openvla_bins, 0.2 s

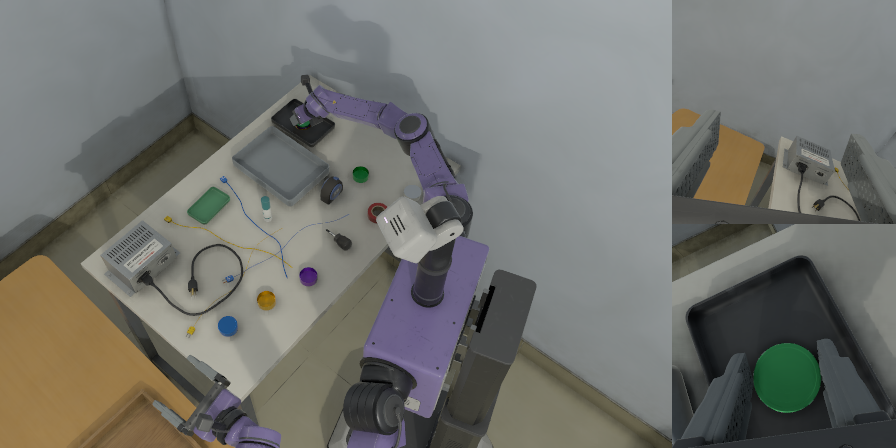R -108 -339 2207, -32 7 94, 83 -47 32, 51. L -307 310 1351, -79 -46 40, 58 -78 23, 94. Base. Camera 1669, -1 -56 -83

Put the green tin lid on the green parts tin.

128 128 128 128 128 128 111 128 128 128 128 128 128 255 128 128 128
